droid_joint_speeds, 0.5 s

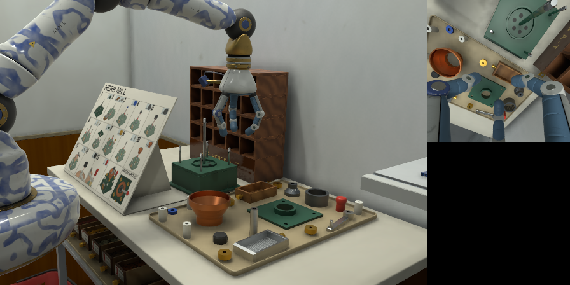R joints -12 41 -31 72 20 73 -22, 607 -61 1004, -1 0 -100, 100 5 -1, 51, tips 0 -40 145, 27 15 144, -26 15 144. Torso joints 527. Base. Camera -46 -868 1219, 57 79 -23, 81 -58 1

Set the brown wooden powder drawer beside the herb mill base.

[0.13, 0.24, 0.09, 0.00, 0.07, -0.24, -0.10, 0.50, 0.000, -0.012, 0.003, 0.022, 0.012, 0.007, -0.022, 0.012, 0.007, 0.000, 0.000, 0.000, 0.000]
